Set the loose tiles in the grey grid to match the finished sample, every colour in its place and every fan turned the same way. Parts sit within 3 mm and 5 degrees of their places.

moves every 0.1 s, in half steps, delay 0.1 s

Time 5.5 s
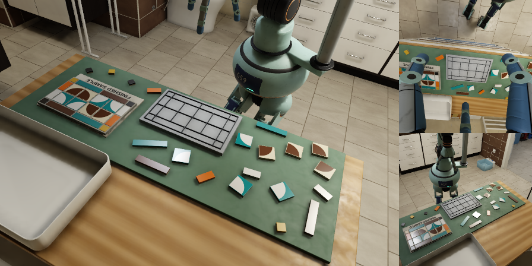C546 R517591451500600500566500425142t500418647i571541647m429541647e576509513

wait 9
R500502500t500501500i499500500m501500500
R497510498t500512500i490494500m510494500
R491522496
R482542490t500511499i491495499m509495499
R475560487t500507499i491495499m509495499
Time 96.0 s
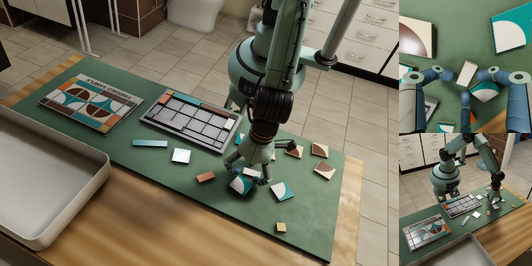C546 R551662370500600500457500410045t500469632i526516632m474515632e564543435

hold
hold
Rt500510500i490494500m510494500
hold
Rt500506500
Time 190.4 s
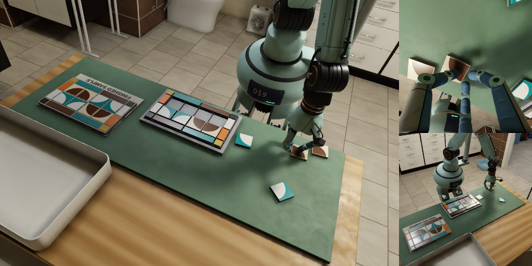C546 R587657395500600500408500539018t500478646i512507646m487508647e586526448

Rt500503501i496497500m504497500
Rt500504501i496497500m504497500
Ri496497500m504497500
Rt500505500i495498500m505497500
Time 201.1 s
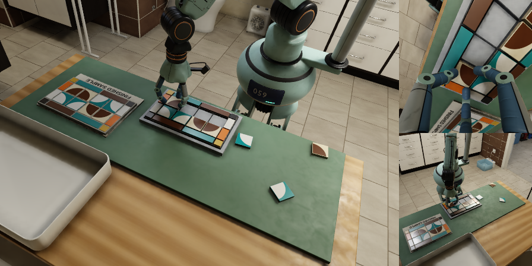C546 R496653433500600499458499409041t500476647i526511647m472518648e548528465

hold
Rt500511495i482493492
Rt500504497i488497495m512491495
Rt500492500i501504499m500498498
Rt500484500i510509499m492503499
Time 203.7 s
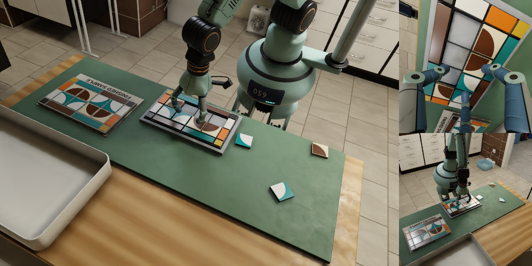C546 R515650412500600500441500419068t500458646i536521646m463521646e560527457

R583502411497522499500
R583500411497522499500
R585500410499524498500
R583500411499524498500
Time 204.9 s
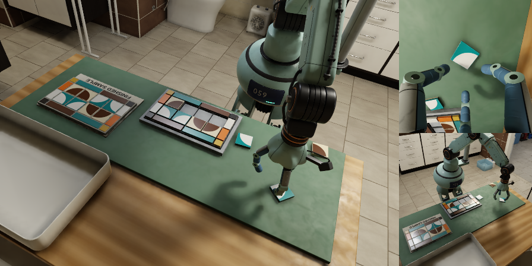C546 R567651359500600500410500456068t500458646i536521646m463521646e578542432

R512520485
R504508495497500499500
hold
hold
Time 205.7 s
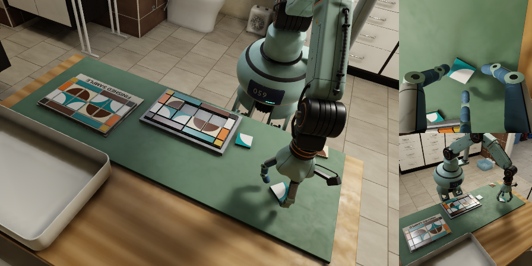C546 R571656355500600500409500460068t500458646i536521646m463521646e579546428

R500512500
hold
R500500500
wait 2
Rt500505500i496497500m504498500
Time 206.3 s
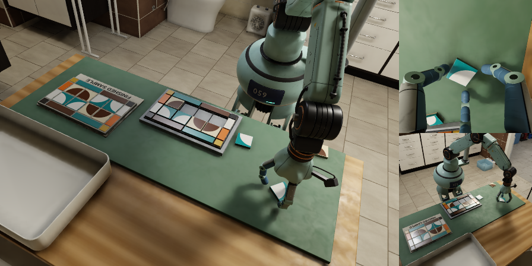C546 R570658355500600500409500459068t500458646i536521646m463521646e579546428

hold
Rt500505500m504498500
Rt500505500i496498500m504498500
Rt500505500i496498500m504498500
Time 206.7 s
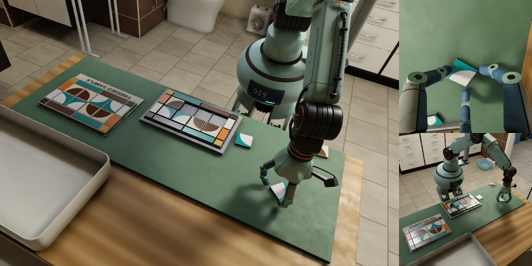C546 R571658355500600500409500459060t500463647i533519646m467519646e579546428

Rt500505500i496498500m504498500
Rt500505500i496498500m504498500
Rt500505500i496498500m504498500
Rt500505500i496498500m504498500
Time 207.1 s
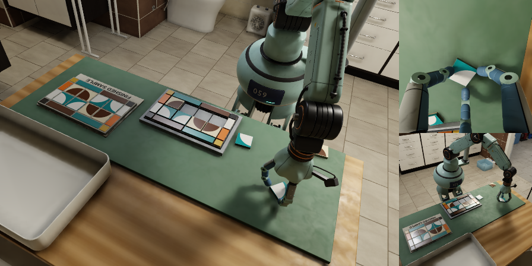C546 R571658355500600500409500459049t500468647i528516646m472517646e579546428

Rt500501500i496498500m504497500
Ri496498500m504497500
Ri501500500m504497500
Rt500502500i499499500m501500500
Rt500507498i493496497m507497497
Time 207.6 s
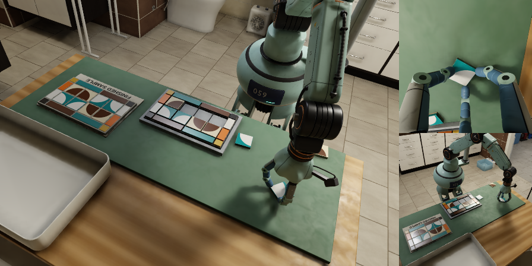C546 R570658355500600500409500459044t500469647i526515647m475514647e579546428

Rt500512496i487493495m512493495
Rt500514495i484491493m515491493
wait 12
R500500500
R500496500
R500492500
R500488500
R500484500
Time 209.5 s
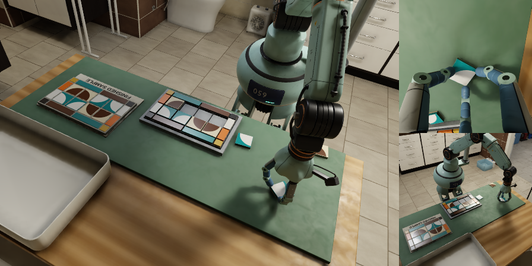C546 R570656356500600500409500459044t500469647i526515647m476514647e579546428

R500482500
R502480499
R498478501
R491470512500504500500
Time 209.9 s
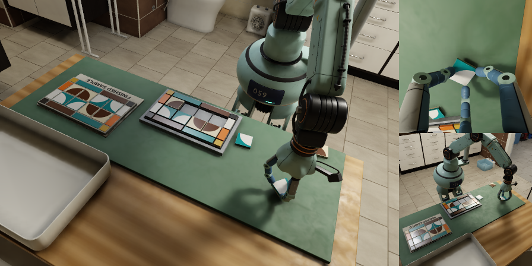C546 R571652355500600500409500459044t500469647i526515647m476514647e579544429

R481464526500510500500
R462472549501520502500
R446486571499528503500
R431496590499532503500
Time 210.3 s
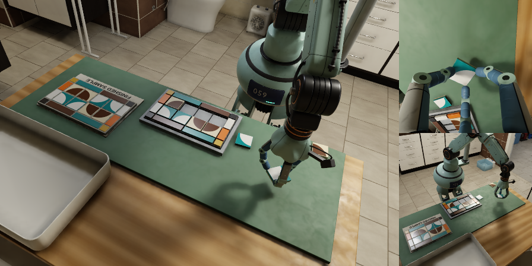C546 R563646365499600499404499472044t500469647i526515647m476514647e577536438

R424498601499534503500
R422500602499534503500
R421500603499534503500
R422500605499534503500
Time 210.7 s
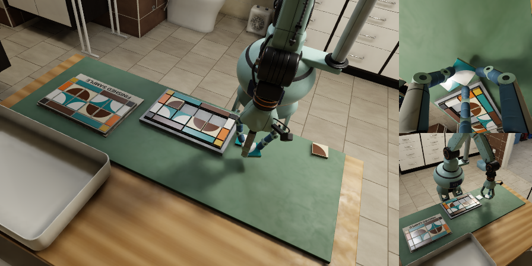C546 R548646385497600498400497494044t500469647i526515647m476514647e573529447

R422500605498534504500
R422500605498534504500
R422500602499534503500
R429500591499534503500
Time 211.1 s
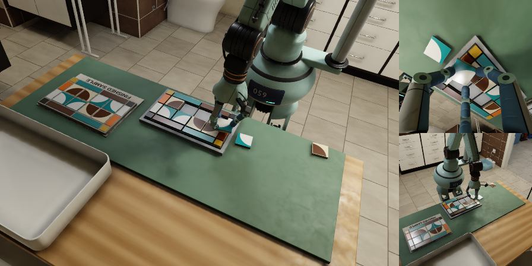C546 R528646410495600497403496523044t500469647i526515647m476514647e568521462

R440502577499530503500
R456510558499522503500
R473516536499514503500
R488512515
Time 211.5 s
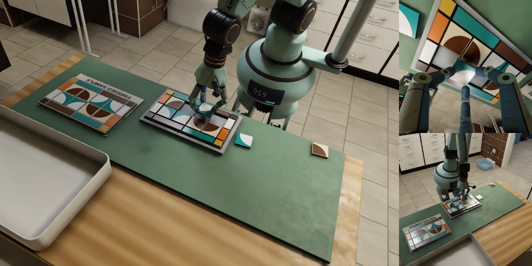C546 R518648423493600496409495540044t500469647i526515647m476514647e565520466

hold
hold
R500500500
R500502500
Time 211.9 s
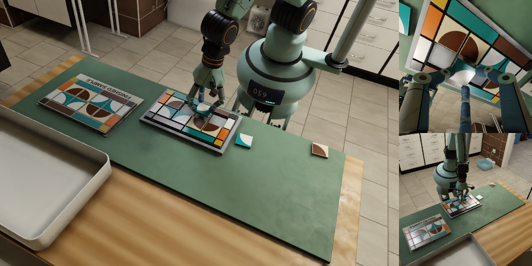C546 R518649424493600497409495540044t500469647i526515647m476514647e564521466

R498510501
R496520500
R496518500
R499512498
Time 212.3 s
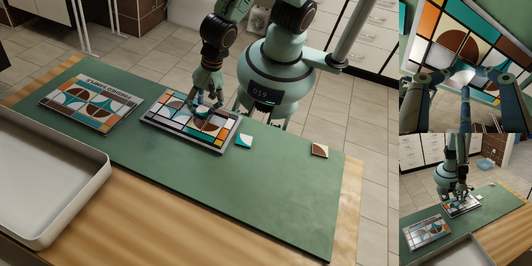C546 R517652424493600497409495540044t500469647i526515647m476514647e563522465

R504506502
R507502503
R502502499503500493500
R496504498505498485500
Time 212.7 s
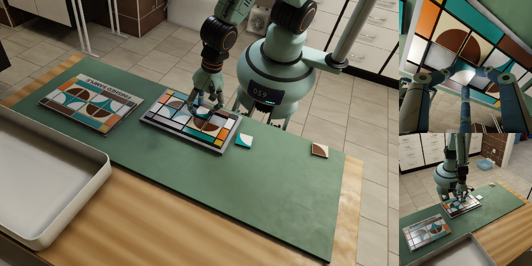C546 R518653424494600498409496540044t500469647i526515647m476514647e562523463

R494504499504498488500
R497502499501500494500
hold
hold
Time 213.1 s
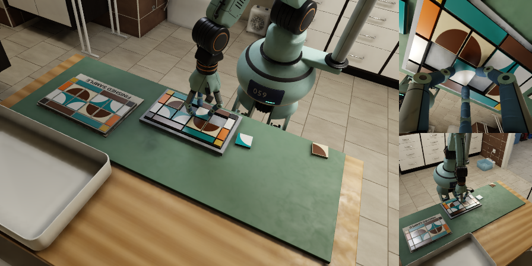C546 R518653424500600499408501540044t500469647i526515647m476514647e559524462

hold
Rt500508497i490494496m509495496
Rt500497499i501501499m497501499
Rt500490500i509505500m489506500
Rt500488500i511506500m487507500
hold
Rt500496500m495503500
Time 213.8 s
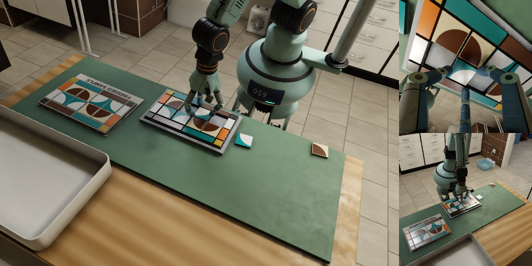C546 R518653424500600499408501540063t500460647i534520647m466519646e559524462

Ri502501500m499501500
hold
R501496502
R501492502
R500486500
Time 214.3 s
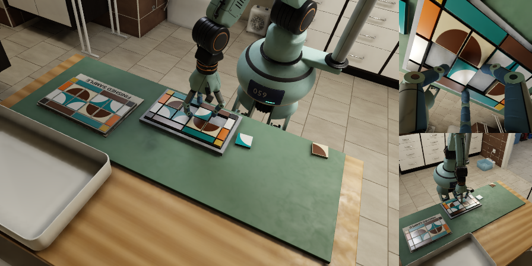C546 R518653424500600499408501540069t500457646i537521646m464521646e560524463

R500482500
R500486500
hold
hold
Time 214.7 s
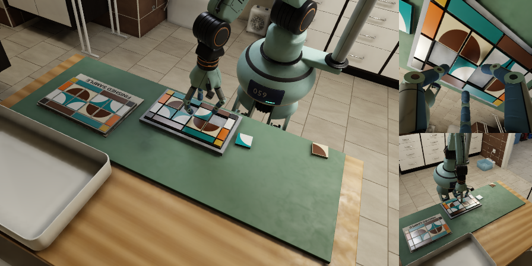C546 R518650424500600499408501540069t500457646i537521646m464521646e561523464

hold
R511500495
R530500491
R558502483500498500500
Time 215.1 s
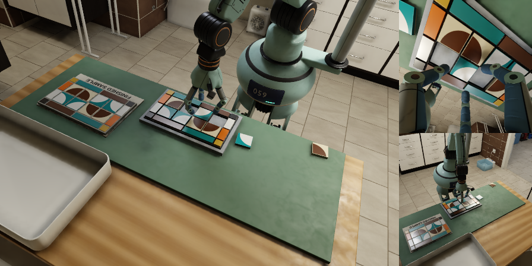C546 R521650423500600499408500540069t500457646i537521646m464521646e562522464

R581502475500496500500
R599500469500494500500
R613500465500494500500
R616500463500496500500
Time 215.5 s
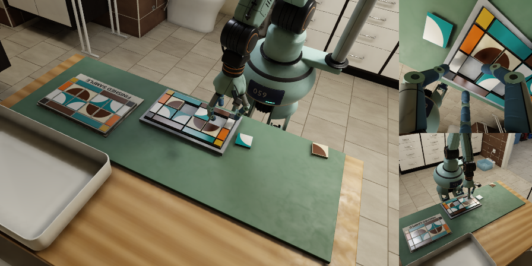C546 R538650418500600500407500537069t500457646i537521646m464521646e569520464

R616500463499496498500
R619502464499496498500
R616502463501496497500
R618500462501496497500
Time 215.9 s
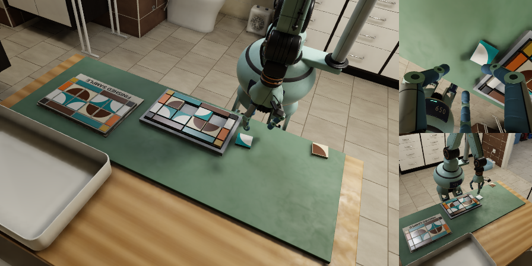C546 R567650409499600500406499533069t500457646i537521646m464521646e580519461

R616500463499496498500
R619502464499494498500
R616502463
R604502466501496497500
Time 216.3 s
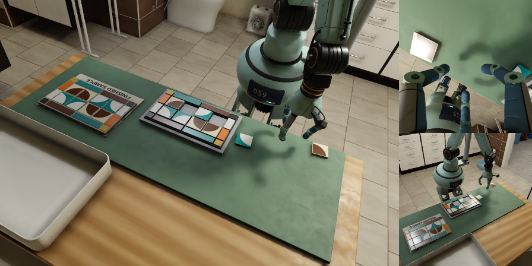C546 R592650401499600500405499530069t500457646i537521646m464521646e588520457

R591504472501496497500
R565516479
R541526486499498498500
R519520493
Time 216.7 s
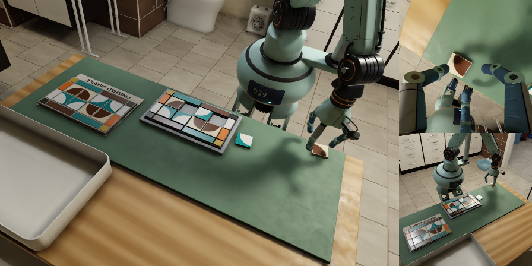C546 R607653397499600500404499528069t500457646i537521646m464521646e594524451

hold
hold
hold
R499512498t500505500i496498500m504497500
